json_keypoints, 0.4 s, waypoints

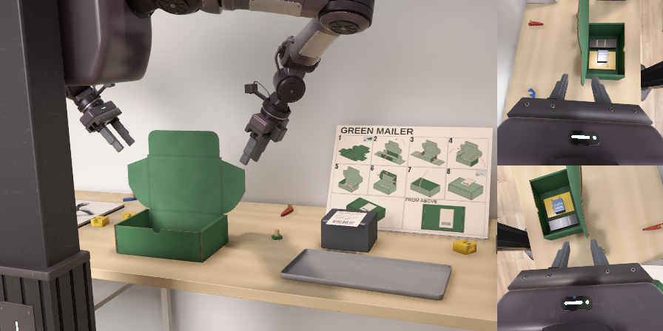R 414 -212 232, 8 52 -85, 99 -17 -1, 40. L 431 161 253, 12 -62 -78, -99 -2 -14, 45. Base. Camera -894 -745 492, 91 37 -19, 37 -93 -3
{"right": {"points": [404.1, -274.8, 334.2, 384.4, -207.4, 232.4, 443.3, -217.4, 231.9]}, "left": {"points": [416.1, 234.8, 346.6, 398.4, 160.4, 248.6, 462.8, 161.5, 257.7]}, "base": [0.0, 0.0, 0.000]}

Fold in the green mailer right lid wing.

{"right": {"points": [428.9, -256.8, 333.6, 401.2, -197.1, 228.9, 460.9, -195.8, 230.9]}, "left": {"points": [416.8, 235.7, 346.2, 399.1, 161.2, 248.2, 463.4, 162.3, 257.3]}}
